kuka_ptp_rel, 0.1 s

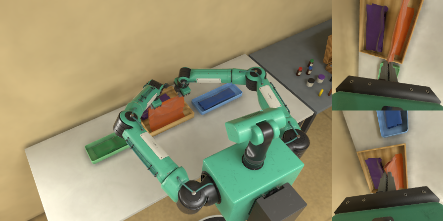R joints 93 18 -103 68 -95 70 -41, 768 -91 207, 25 0 -97, -97 -5 -25, 2. L joints 102 16 -120 70 98 -61 -34, 761 99 211, 25 2 -97, -97 -6 -25, 2. Torso joints 755. Base. Camera -326 536 1566, 58 -28 -77, -46 -89 -2

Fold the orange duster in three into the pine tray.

R: PTP_REL {A1 -0.36, A2 -0.13, A3 -0.13, A4 -0.44, A5 -0.52, A6 -0.82, A7 -0.29}
R: GRIP(0.0)
L: PTP_REL {A1 -0.41, A2 -0.24, A3 -0.17, A4 -0.45, A5 -0.63, A6 0.58, A7 0.21}
L: GRIP(0.0)
